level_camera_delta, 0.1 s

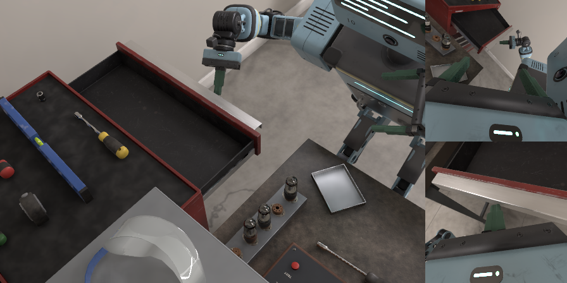R -66 987 957, -19 64 -75, -97 0 24, 0. L 308 742 657, -77 44 46, 29 -41 87, 110. Camera 1052, -7 79 61, 100 8 0

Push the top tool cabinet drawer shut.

R469499464498509501500 L500500499500500500500
